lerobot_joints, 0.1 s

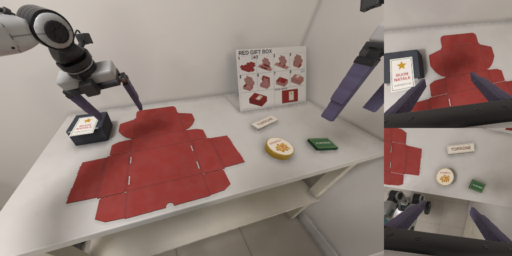R joints 12 127 1 99 128 -97 8, 327 -466 231, 0 0 -100, 0 -100 0, 128. L joints 114 24 -104 74 104 -72 46, 622 98 147, 34 -17 -92, -7 -98 16, 128. Torso joints 210. Base. Head -16 39. Camera 152 -24 410, 75 -22 -63, -28 -96 0
{"right_j1.pos": 12.0, "right_j2.pos": 126.5, "right_j3.pos": 0.9, "right_j4.pos": 98.9, "right_j5.pos": 127.9, "right_j6.pos": -97.3, "right_j7.pos": 7.7, "right_grip.pos": 100, "left_j1.pos": 113.5, "left_j2.pos": 24.2, "left_j3.pos": -103.9, "left_j4.pos": 73.7, "left_j5.pos": 103.7, "left_j6.pos": -71.5, "left_j7.pos": 46.3, "left_grip.pos": 100, "t1.pos": 210.0, "forward.pos": 0.0, "left.pos": 0.0, "turn_left.pos": 0.0, "pan.pos": -16.1, "tilt.pos": 39.0}

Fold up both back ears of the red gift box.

{"right_j1.pos": 12.0, "right_j2.pos": 126.5, "right_j3.pos": 0.9, "right_j4.pos": 98.9, "right_j5.pos": 127.9, "right_j6.pos": -97.3, "right_j7.pos": 7.7, "right_grip.pos": 100, "left_j1.pos": 113.8, "left_j2.pos": 24.4, "left_j3.pos": -104.5, "left_j4.pos": 71.2, "left_j5.pos": 106.1, "left_j6.pos": -79.9, "left_j7.pos": 43.6, "left_grip.pos": 100, "t1.pos": 210.0, "forward.pos": 0.0, "left.pos": 0.0, "turn_left.pos": 0.0, "pan.pos": -16.1, "tilt.pos": 39.0}
